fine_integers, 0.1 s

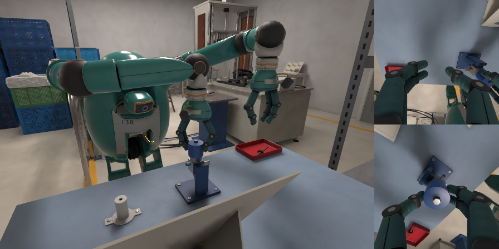R 456 98 159, 0 0 -100, -80 -61 0, 39, tips 0 -29 145, 12 27 146, -12 27 146. L 529 283 237, 0 0 -100, -1 -100 0, 34, tips 0 26 145, 12 -25 146, -12 -25 147. Base. Camera 940 -181 424, -84 43 -33, 46 89 -1
45587,9803,15877,28133,-13955,-2,3929,0,-2937,14490,1152,2700,14640,-1151,2703,14599,52875,28299,23684,31381,-113,-75,3393,0,2604,14497,1152,-2508,14637,-1151,-2490,14654,0,0,0

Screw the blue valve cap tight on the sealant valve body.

45560,9912,15885,24011,-20242,-7,2481,0,-642,13717,1151,916,14136,-1151,1016,14110,52867,28303,23651,31378,-113,-84,3356,0,2615,14494,1151,-2457,14627,-1152,-2500,14648,-1,1,0
